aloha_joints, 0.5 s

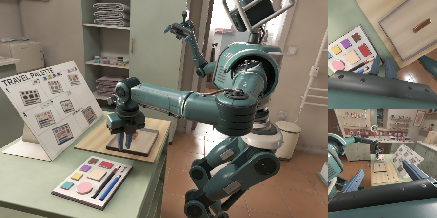R joints 51 47 1 111 -58 85 -38, 391 -196 413, 15 96 -24, 95 -8 29, 110. L joints 64 79 -67 103 -92 80 -23, 426 407 74, 10 -11 -99, -72 -70 0, 15. Torso joints 344. Base. Camera 191 988 460, 18 -91 -37, -97 -22 8
[1.115, 1.381, -1.178, 1.802, -1.602, 1.400, -0.402, 0.14, 0.882, 0.829, 0.012, 1.933, -1.012, 1.476, -0.670, 1.00, 0.344, 0.000, 0.000, 0.000]

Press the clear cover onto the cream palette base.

[1.098, 1.254, -1.173, 2.052, -1.860, 1.366, 0.566, 0.14, 0.882, 0.829, 0.012, 1.933, -1.012, 1.475, -0.670, 1.00, 0.344, 0.000, 0.000, 0.000]
